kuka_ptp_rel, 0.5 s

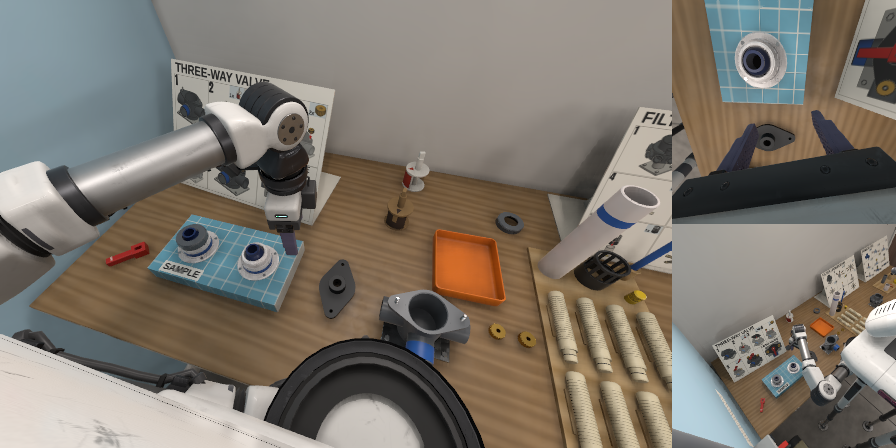R joints -105 109 73 133 65 89 44, 512 180 938, -1 1 -100, 97 26 0, 72. Torso joints 548. Base. Camera 243 21 1333, 60 18 -78, 28 -96 0

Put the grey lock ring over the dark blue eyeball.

PTP_REL {A1 20.87, A2 0.79, A3 -1.52, A4 -3.54, A5 -1.46, A6 1.85, A7 -37.70}
